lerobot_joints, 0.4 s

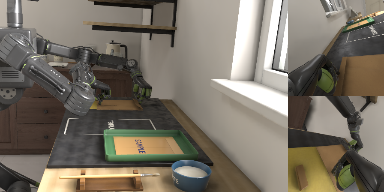R joints 55 28 -75 127 23 -80 58, 404 13 29, 16 9 -98, 85 50 18, 0, tips 21 44 80, 19 38 120, 6 43 74, -10 40 66, -22 39 60. L joints 76 21 -82 54 119 -51 -42, 603 22 31, -11 -27 -96, -47 86 -19, 0, tips 21 -44 80, 17 -49 125, 6 -44 74, -10 -40 66, -22 -39 60. Torso joints 317. Base. Camera 216 -1454 413, 26 94 -22, 97 -25 6
{"right_j1.pos": 54.8, "right_j2.pos": 28.5, "right_j3.pos": -74.8, "right_j4.pos": 126.8, "right_j5.pos": 22.7, "right_j6.pos": -80.1, "right_j7.pos": 57.9, "right_grip.pos": 0, "right_thumb_x.pos": 21.0, "right_thumb_y.pos": 44.3, "right_thumb_z.pos": 80.2, "right_index_x.pos": 19.1, "right_index_y.pos": 37.9, "right_index_z.pos": 119.8, "right_middle_x.pos": 6.1, "right_middle_y.pos": 43.5, "right_middle_z.pos": 74.4, "right_ring_x.pos": -9.7, "right_ring_y.pos": 40.2, "right_ring_z.pos": 66.4, "right_little_x.pos": -22.2, "right_little_y.pos": 38.7, "right_little_z.pos": 59.8, "left_j1.pos": 76.1, "left_j2.pos": 20.8, "left_j3.pos": -82.3, "left_j4.pos": 54.1, "left_j5.pos": 118.7, "left_j6.pos": -51.4, "left_j7.pos": -41.6, "left_grip.pos": 0, "left_thumb_x.pos": 20.9, "left_thumb_y.pos": -43.8, "left_thumb_z.pos": 80.3, "left_index_x.pos": 17.0, "left_index_y.pos": -48.6, "left_index_z.pos": 124.8, "left_middle_x.pos": 5.8, "left_middle_y.pos": -43.8, "left_middle_z.pos": 73.9, "left_ring_x.pos": -10.3, "left_ring_y.pos": -40.4, "left_ring_z.pos": 66.1, "left_little_x.pos": -22.0, "left_little_y.pos": -38.6, "left_little_z.pos": 59.7, "t1.pos": 317.4, "forward.pos": 0.0, "left.pos": 0.0, "turn_left.pos": 0.0}

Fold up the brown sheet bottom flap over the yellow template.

{"right_j1.pos": 54.1, "right_j2.pos": 28.6, "right_j3.pos": -75.6, "right_j4.pos": 126.0, "right_j5.pos": 21.8, "right_j6.pos": -79.6, "right_j7.pos": 57.8, "right_grip.pos": 0, "right_thumb_x.pos": 20.9, "right_thumb_y.pos": 44.6, "right_thumb_z.pos": 80.5, "right_index_x.pos": 15.3, "right_index_y.pos": 50.6, "right_index_z.pos": 124.2, "right_middle_x.pos": 6.1, "right_middle_y.pos": 43.5, "right_middle_z.pos": 74.3, "right_ring_x.pos": -9.7, "right_ring_y.pos": 40.2, "right_ring_z.pos": 66.3, "right_little_x.pos": -22.5, "right_little_y.pos": 38.9, "right_little_z.pos": 60.2, "left_j1.pos": 75.9, "left_j2.pos": 27.9, "left_j3.pos": -80.8, "left_j4.pos": 60.0, "left_j5.pos": 117.6, "left_j6.pos": -54.1, "left_j7.pos": -41.0, "left_grip.pos": 0, "left_thumb_x.pos": 21.5, "left_thumb_y.pos": -44.7, "left_thumb_z.pos": 80.5, "left_index_x.pos": 16.5, "left_index_y.pos": -48.7, "left_index_z.pos": 124.8, "left_middle_x.pos": 6.1, "left_middle_y.pos": -43.5, "left_middle_z.pos": 74.6, "left_ring_x.pos": -10.3, "left_ring_y.pos": -40.4, "left_ring_z.pos": 66.0, "left_little_x.pos": -21.9, "left_little_y.pos": -38.1, "left_little_z.pos": 60.4, "t1.pos": 317.0, "forward.pos": 0.0, "left.pos": 0.0, "turn_left.pos": 0.0}
